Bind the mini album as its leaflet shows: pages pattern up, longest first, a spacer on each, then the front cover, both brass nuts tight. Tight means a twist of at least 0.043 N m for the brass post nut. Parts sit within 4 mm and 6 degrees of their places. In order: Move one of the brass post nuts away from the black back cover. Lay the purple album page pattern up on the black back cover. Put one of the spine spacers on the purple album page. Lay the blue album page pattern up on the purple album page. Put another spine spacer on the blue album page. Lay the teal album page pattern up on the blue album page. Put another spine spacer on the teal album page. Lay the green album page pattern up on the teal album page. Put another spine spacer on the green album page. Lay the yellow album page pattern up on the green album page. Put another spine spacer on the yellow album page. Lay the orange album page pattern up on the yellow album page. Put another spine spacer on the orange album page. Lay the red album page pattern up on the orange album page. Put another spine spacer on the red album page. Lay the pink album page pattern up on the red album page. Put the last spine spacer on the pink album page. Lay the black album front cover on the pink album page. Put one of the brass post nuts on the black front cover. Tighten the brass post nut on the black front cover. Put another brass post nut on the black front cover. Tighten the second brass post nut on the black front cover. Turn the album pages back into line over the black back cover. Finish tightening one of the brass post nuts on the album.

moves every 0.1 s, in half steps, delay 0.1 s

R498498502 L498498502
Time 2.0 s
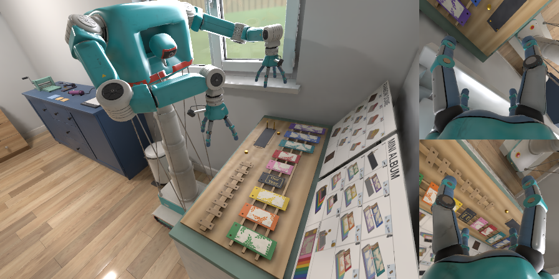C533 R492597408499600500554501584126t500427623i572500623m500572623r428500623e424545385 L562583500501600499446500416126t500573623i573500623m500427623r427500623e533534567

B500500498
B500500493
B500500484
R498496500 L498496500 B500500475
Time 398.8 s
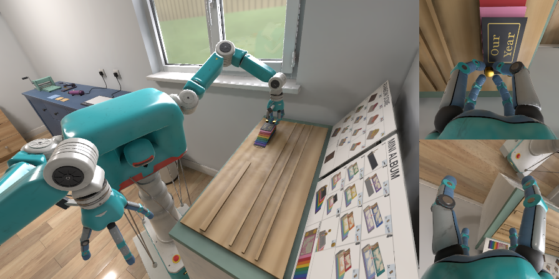C533 R432597314499600500580501560126t500427623i572500623m500572623r428500623e369575300 L565633481500600501402500479023t500518623i518500623m500482623r482500623e508547511

hold
Lt500496500i496500500m500504500r504500500
Lt500495500i495500500m500505500
Lt500495500i495500500m500505500r504500500
Lt500495500i495500500m500505500r505500500
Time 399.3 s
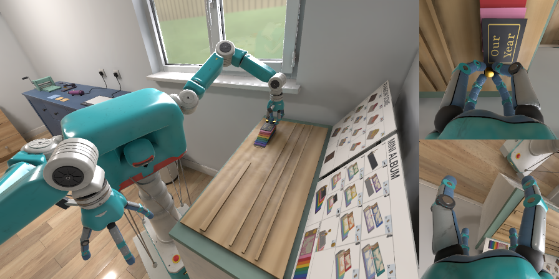C533 R432597314499600500580501560126t500427623i572500623m500572623r428500623e369575300 L565633480500600501402500479017t500515623i516500623m500485623r484500623e508547511

Lt500495500i495500500m500506500r505500500
Lt500500499i494500500m500501500r501500500
Lt500496497i495500497m500506496r505500497
Lt500493496i490500494m500511494r510500495
Lt500491496i489500493m500513493r512500494
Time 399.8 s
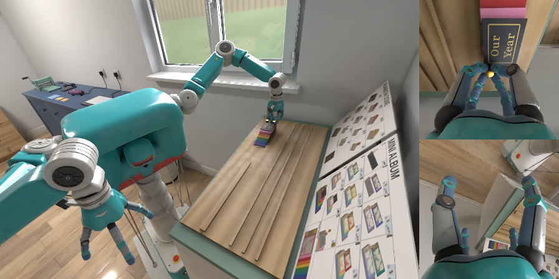C533 R432597314499600500580501560126t500427623i572500623m500572623r428500623e369575300 L565633480500600501402500479012t500513623i512500624m500488624r487500623e508547511

Lm500512494
L500496500500506500500r511500494
L500496500500534500500
L500496500500564500500t500492496i489500494r512500494
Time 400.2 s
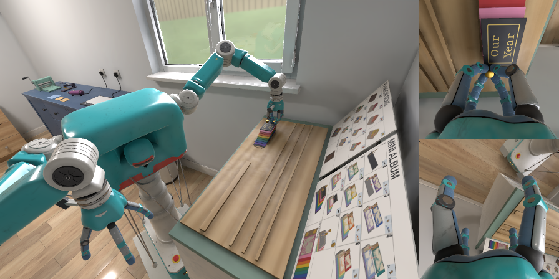C533 R432597314499600500580501560126t500427623i572500623m500572623r428500623e369575300 L565633480500600501401500484010t500512623i511500623m500488623r487500623e508547511

L498496502500576500500
L498496502500574500500m500513493
L500496500500548500500t500491495i488500493r512500493
hold
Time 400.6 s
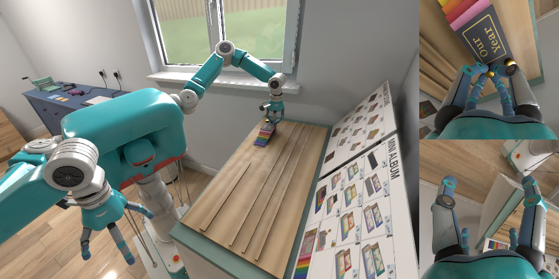C533 R432597314499600500580501560126t500427623i572500623m500572623r428500623e369575300 L565633480500600501406500535010t500512623i511500623m500488623r487500623e507548512

Lr513500493
hold
hold
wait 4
L498496502500534500500
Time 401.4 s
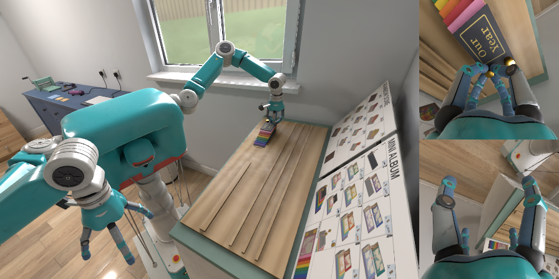C533 R432597314499600500580501560126t500427623i572500623m500572623r428500623e369575300 L565633480500600501407500537010t500512623i511500623m500488623r488500623e507548512

L498496502500568502500
L500496502500582502500
L500496502498576500500
L500496502500548500500
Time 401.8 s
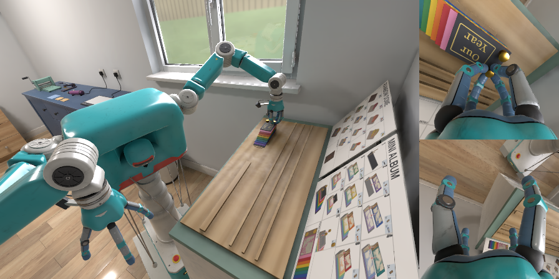C533 R432597314499600500580501560126t500427623i572500623m500572623r428500623e369575300 L565633480500600501434500575011t500512623i511500623m500488623r487500623e507548512

L500496502500518500500
hold
hold
L500496500500532500500
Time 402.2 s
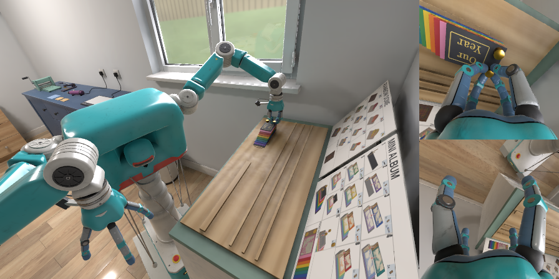C533 R432597314499600500580501560126t500427623i572500623m500572623r428500623e369575300 L565633480500600500445500584011t500512623i512500623m500488623r488500623e507548512

L500496500500566500500
L500496502500580500500
L498496502500576500500i487501493r511501494
L498496502500548500500
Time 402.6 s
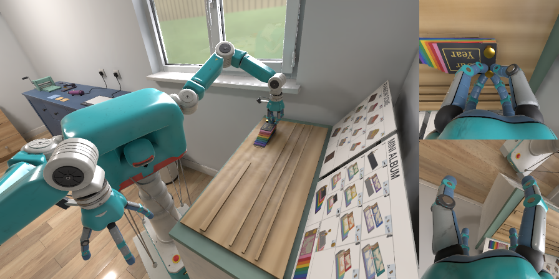C533 R432597314499600500580501560126t500427623i572500623m500572623r428500623e369575300 L565633480501600500487500599010t500512623i512500623m500488623r488500623e507549513

L500496502500518500500
L500498502
hold
Lt500493497i490501495m500510495r510501495
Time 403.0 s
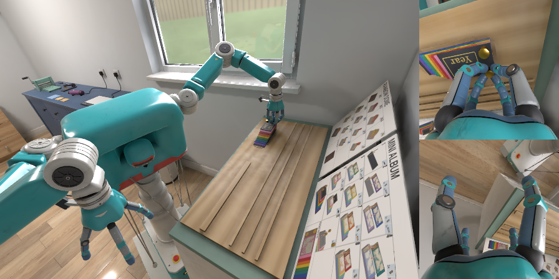C533 R432597314499600500580501560126t500427623i572500623m500572623r428500623e369575300 L565633480501600500502500600011t500512623i512500623m500488623r487500623e507549513

Lt500498499i497500499m500504499r504500499
Lt500501500i501500500m500499500r499500500
Lt500502500i502500500m500498500r498500500
Lt500503499i503500499m500497499r497500499
Lt500504499i504500499m500496499r496500499
Lt500505500i506500500m500495500r496500500
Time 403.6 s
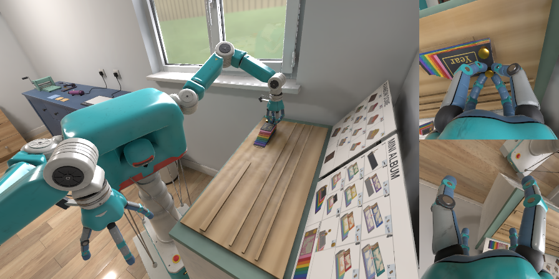C533 R432597314499600500580501560126t500427623i572500623m500572623r428500623e369575300 L565633480501600500502500600016t500515623i514500623m500485624r485500623e507549513

hold
hold
L500496500
Lr499500500
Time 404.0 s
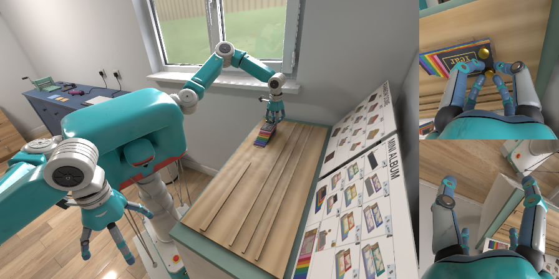C533 R432597314499600500580501560126t500427623i572500623m500572623r428500623e369575300 L565633481501600500502500600025t500519623i519500623m500481623r481500623e507549513

L498494500
L498494500
L500494502
L500496502
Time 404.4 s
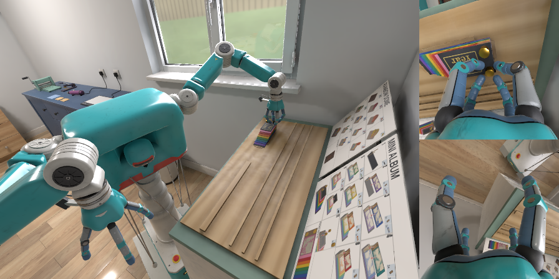C533 R432597314499600500580501560126t500427623i572500623m500572623r428500623e369575300 L564632480501600500502500600026t500520623i520500623m500481623r480500623e507549513

hold
hold
L500490500
L500482500
L496476501500498500500
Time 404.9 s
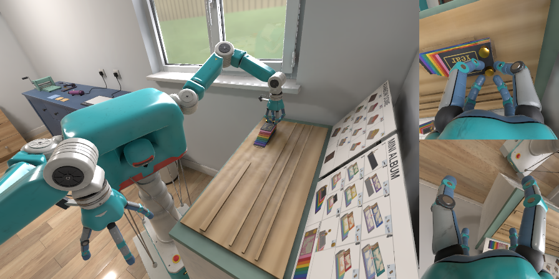C533 R432597314499600500580501560126t500427623i572500623m500572623r428500623e369575300 L565632480501600500502500600026t500520623i520500623m500481623r480500623e507548513

L493478505500492502500
L489486508500482502500
L484494512500472500500e486496510
L477498515500462500500
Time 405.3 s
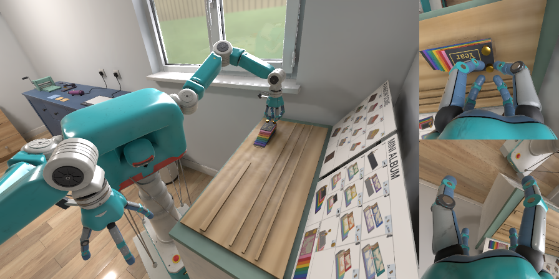C533 R432597314499600500580501560126t500427623i572500623m500572623r428500623e369575300 L563628481500600500495500600026t500520623i520500623m500481623r480500623e505547514

L473498516500458500500
L475500516500460500500
L480498513500466500500
L486498510500478500500
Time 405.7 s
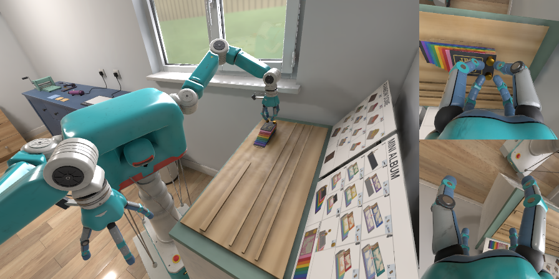C533 R432597314499600500580501560126t500427623i572500623m500572623r428500623e369575300 L559628484500600500467500594026t500520623i520500623m500481623r480500623e500545516

L493498507500488500500
L495498503500494500500
hold
hold
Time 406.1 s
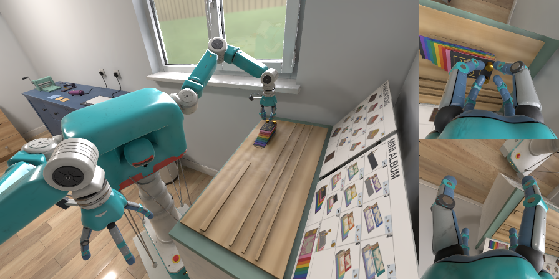C533 R432597314499600500580501560126t500427623i572500623m500572623r428500623e369575300 L557628486500600500456500590026t500520623i520500623m500481623r480500623e499543516

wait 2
L500504500
L500510500
L502514500
L502516500
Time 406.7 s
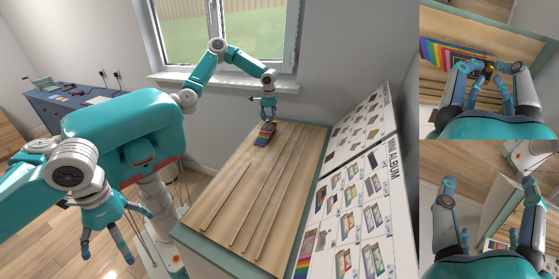C533 R432597314499600500580501560126t500427623i572500623m500572623r428500623e369575300 L557629486500600500456500590026t500520623i520500623m500481623r480500623e499544516

L500514502
L500510502
hold
hold
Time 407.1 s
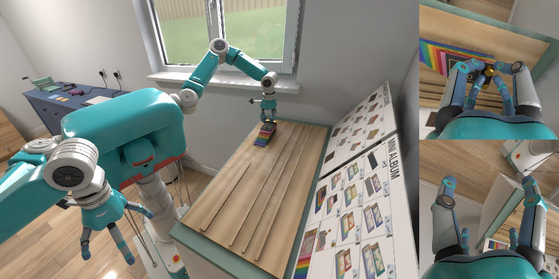C533 R432597314499600500580501560126t500427623i572500623m500572623r428500623e369575300 L557633486500600500456500590026t500520623i520500623m500481623r480500623e501545515

hold
Lt500495500i495500500m500506500r504500500
hold
Lt500495500i495500500m500506499r505500500
Lt500495500i494500500m500506499r505500500
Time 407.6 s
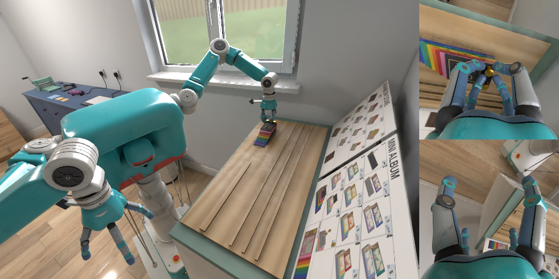C533 R432597314499600500580501560126t500427623i572500623m500572623r428500623e369575300 L557633485500600500456500590019t500516623i517500623m500484624r483500623e501545515

Li495500500m500506500r505500500
L498498500t500500499i494500500r505500500
Li499500499m500500499r505500500
Lt500494498i494500497m500506497r504500498
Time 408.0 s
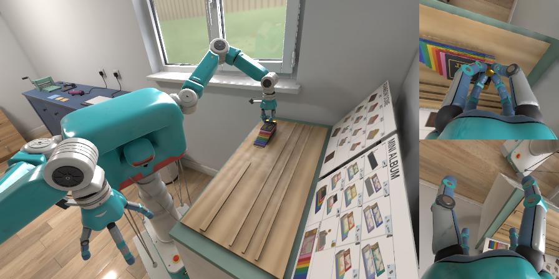C533 R432597314499600500580501560126t500427623i572500623m500572623r428500623e369575300 L557633485500600500456500590013t500514624i513500624m500488624r487500624e501545515

Lt500490496i490500494m500510494r509500494
Li489500494m500511494r510500494
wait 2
L500496500500514500500i489500495m500511495
L500498500500542500500r510500495
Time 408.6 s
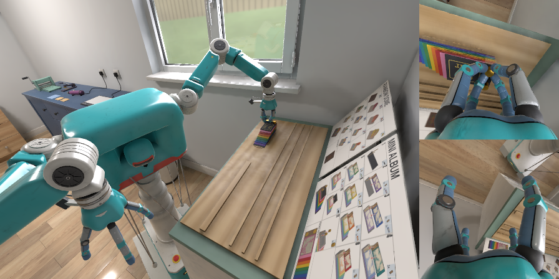C533 R432597314499600500580501560126t500427623i572500623m500572623r428500623e369575300 L557633485500600500456500590011t500513623i512500623m500489623r488500623e501545515

L500498502498560500500t500491496m500511494
L500498502498566500500i487500493m500513493r511500493
L500498502500552500500t500490495r511500494
L500498502500526500500t500490495i486500493r512500494
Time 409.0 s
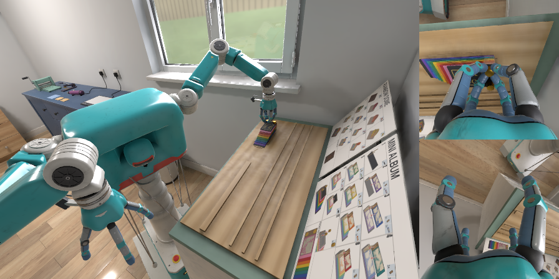C533 R432597314499600500580501560126t500427623i572500623m500572623r428500623e369575300 L557633485500600499492501600010t500513624i513500623m500489623r488500623e501545516

L500496502500508500500m500514493
Lt500490495r512500494
hold
Lt500495498i493500497m500507497r506500497
Lt500500499i499500500m500500499r499500500
Lt500501500i501500500m500498500r498500500
Lt500503500i502500500m500497500r497500500
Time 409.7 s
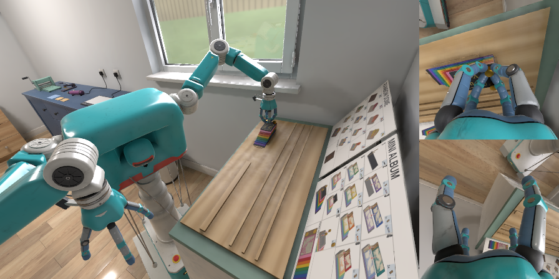C533 R432597314499600500580501560126t500427623i572500623m500572623r428500623e369575300 L557633485500600500504500600012t500513624i513500624m500488624r488500623e501546516

Lt500504500i503500499m500497500r497500500
Lt500506500i506500499m500493500r494500500
hold
Lt500502500
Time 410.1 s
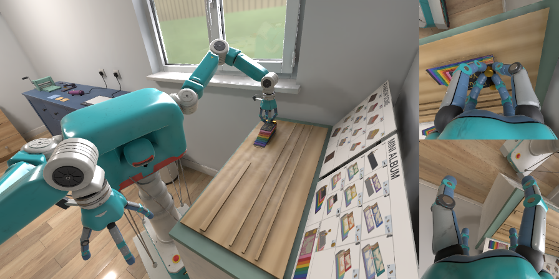C533 R432597314499600500580501560126t500427623i572500623m500572623r428500623e369575300 L557633486500600500504500600020t500518624i516500623m500484624r484500623e501546516

Li501500500
Lm500500499
hold
L498496500
hold
L500494500
L500494500
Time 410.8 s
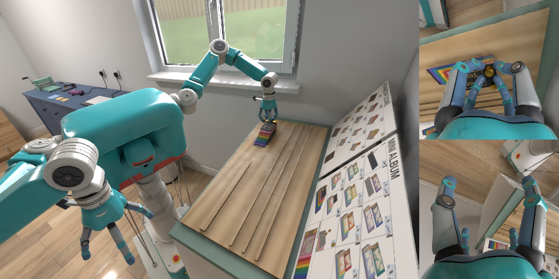C533 R432597314499600500580501560126t500427623i572500623m500572623r428500623e369575300 L557633485500600500504500600026t500520624i520500623m500481623r481500623e500546516

hold
hold
L500488502t500504499i504500500m500496500r496500500
L498478500t500512499i513500500m500487500r487500500
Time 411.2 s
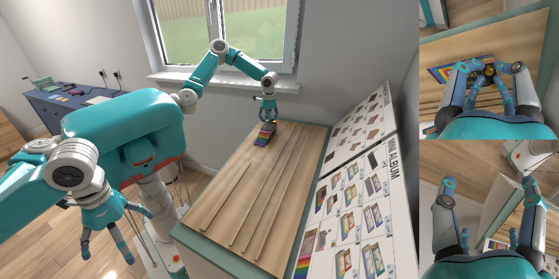C533 R432597314499600500580501560126t500427623i572500623m500572623r428500623e369575300 L557632485500600500504500600026t500520624i520500623m500481623r481500623e500545516

L498466490500498500500t500520500i520500500m500479500r480500500
L496460473500494500500t500522500i523500500m500476500r477500500
L494466448500488500500m500483500
L491474426500482500500
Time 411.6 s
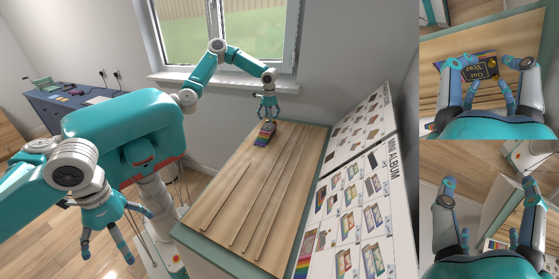C533 R432597314499600500580501560126t500427623i572500623m500572623r428500623e369575300 L557626483500600500502500600063t500539623i537500623m500463623r463500623e499544517

L491478414500480500500
L491478412500480500500i502500500
L490478420500482500500
L492482434500484500500
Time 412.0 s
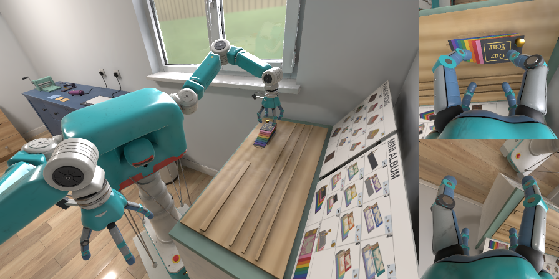C533 R432597314499600500580501560126t500427623i572500623m500572623r428500623e369575300 L555621465500600500488500599079t500546623i546500623m500454623r454500623e505546513

L495486455500488500500
L496492473500494500500
L498494488
hold
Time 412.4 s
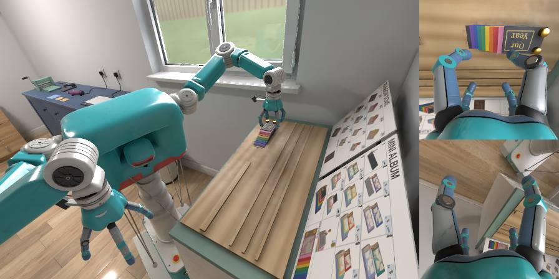C533 R432597314499600500580501560126t500427623i572500623m500572623r428500623e369575300 L553619455500600501480499598079t500546623i546500623m500454623r454500623e510549510

L500498500498498500500
hold
L500498502500500500500
hold
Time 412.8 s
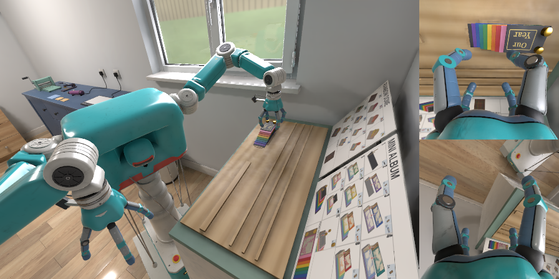C533 R432597314499600500580501560126t500427623i572500623m500572623r428500623e369575300 L553619454500600500479500598079t500546623i546500623m500454623r454500623e510549510

hold
hold
hold
hold
